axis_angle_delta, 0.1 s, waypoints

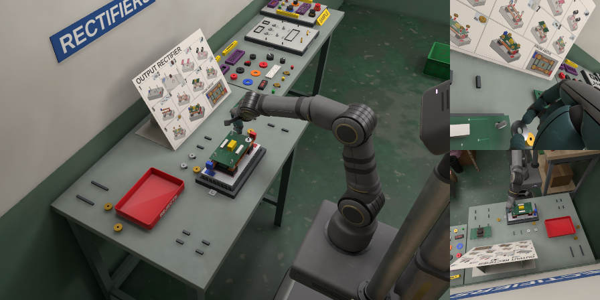R 526 -124 121, 1 0 -100, 71 -70 0, 9, tips 15 24 91, 15 52 92, 6 38 53. Base. Camera 65 777 1032, 35 -62 -71, -87 -49 0

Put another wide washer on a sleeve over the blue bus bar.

position: 1.0 0.3 -0.2; rotation: 0.40 0.77 -0.50 0.2; gripper: 0.0; thumb: 0.0 0.5 -0.3; index: 0.1 -0.7 -0.3; middle: 0.0 0.0 0.0
base: 0.0 0.0 0.0
